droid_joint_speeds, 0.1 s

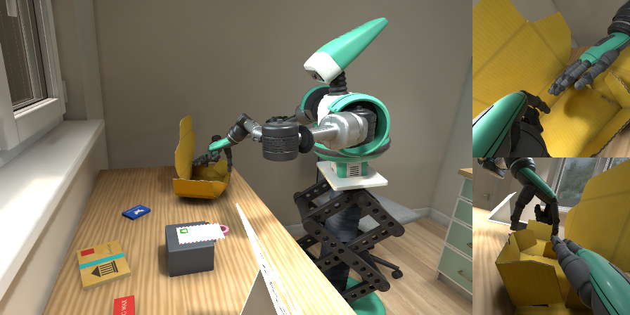R joints 58 45 -62 74 141 -58 -70, 531 -101 25, -17 63 -76, 40 75 53, 30, tips 56 103 75, 26 144 97, 4 154 102, -18 145 97, -40 122 86. L joints 96 37 -93 117 47 -71 72, 502 11 101, 5 -1 -100, -96 27 -5, 57, tips 15 2 124, 15 -95 126, 6 -44 74, -10 -40 66, -22 -39 59. Torso joints 197. Base. Camera 408 1104 495, 2 -95 -31, -100 -3 5

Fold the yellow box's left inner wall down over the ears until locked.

[0.01, 0.03, 0.00, 0.05, 0.00, 0.01, 0.02, 0.68, 0.000, 0.000, 0.000, 0.000, 0.000, 0.000, 0.000, 0.000, 0.000, 0.000, 0.000, 0.000, 0.000, 0.000, 0.000, 0.01, -0.24, 0.02, 0.07, -0.12, -0.62, 0.74, 0.41, 0.000, 0.000, 0.000, 0.000, 0.000, 0.000, 0.000, 0.000, 0.000, 0.000, 0.000, 0.000, 0.000, 0.000, 0.000, -0.009, 0.000, 0.000, 0.00]
